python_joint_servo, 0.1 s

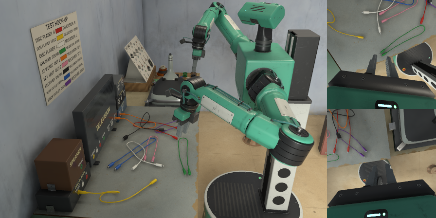R joints 140 52 -114 139 -66 78 -100, 373 -197 270, 15 0 -99, 0 -100 0, 22. L joints 123 92 -108 131 98 -88 5, 408 402 211, 20 -15 -97, -58 -82 1, 25. Torso joints 534. Base. Camera 357 1402 809, 11 -89 -44, -99 -11 -2
right.servo_j([2.442, 0.901, -1.996, 2.422, -1.157, 1.365, -1.753])
right.gripper.move(0.022)
left.servo_j([2.149, 1.607, -1.876, 2.292, 1.719, -1.540, 0.093])
left.gripper.move(0.025)
torso.move(0.534)
base.move(0.000, 0.000, 0.000)

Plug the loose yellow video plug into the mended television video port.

right.servo_j([2.447, 0.901, -1.992, 2.417, -1.148, 1.371, -1.758])
left.servo_j([2.107, 1.609, -1.919, 2.195, 1.753, -1.448, -0.294])
torso.move(0.531)
